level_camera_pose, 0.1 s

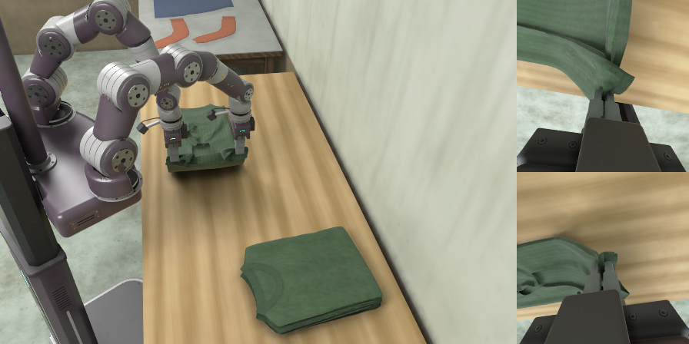R -26 963 1191, 0 100 0, 21 0 -98, 8. L -231 962 1141, 0 100 0, 20 0 -98, 6. Base. Camera 1955, 3 67 75, 100 -4 0
R494741548500600500521500402008 L442741535500600500520500402006 B500500500

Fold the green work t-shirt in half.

R494741547500600500521500402005 L442741535500600500520500402005 B503504500
